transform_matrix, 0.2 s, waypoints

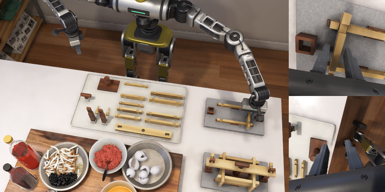R 350 -260 223, 0 0 -100, -84 -54 0, 32. L 396 663 52, 0 0 -100, 10 -99 0, 28. Base. Camera 1197 418 1432, -48 -19 -86, -30 95 -4
right matrix: 0.539 -0.842 0.002 0.350 -0.842 -0.539 0.000 -0.260 0.002 -0.002 -1.000 0.223; gripper: 0.032
left matrix: 0.995 0.104 -0.002 0.396 0.104 -0.995 0.001 0.663 -0.002 -0.002 -1.000 0.052; gripper: 0.028
base: 0.000 0.000 0.000

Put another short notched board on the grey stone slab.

right matrix: 0.547 -0.837 0.005 0.350 -0.837 -0.547 -0.002 -0.260 0.005 -0.003 -1.000 0.223
left matrix: 0.995 0.104 -0.001 0.397 0.104 -0.995 0.001 0.653 -0.001 -0.001 -1.000 0.083
